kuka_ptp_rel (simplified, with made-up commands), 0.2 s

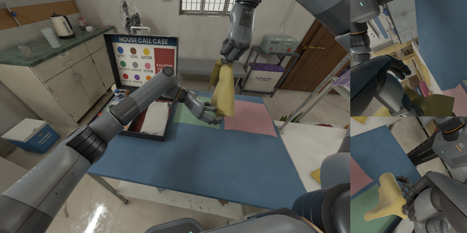R joints 93 78 -56 91 127 -114 -123, 537 -279 343, 45 9 -89, -88 24 -42, 0, tips 18 40 122, 24 55 125, 6 52 123, -14 43 56. L joints 67 9 -46 65 127 -78 -151, 481 -255 142, -2 -95 -32, 100 -2 -1, 77, tips 16 0 124, 28 -93 125, 6 -93 125, -13 -40 66. Torso joints 563. Base. Head -11 46. Camera 129 -16 519, 68 -14 -72, -20 -98 0

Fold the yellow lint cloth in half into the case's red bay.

L: PTP_REL {A1 -0.18, A2 0.15, A3 -0.05, A4 0.49, A5 -0.05, A6 0.18, A7 0.19}
L: GRIP(76.8)
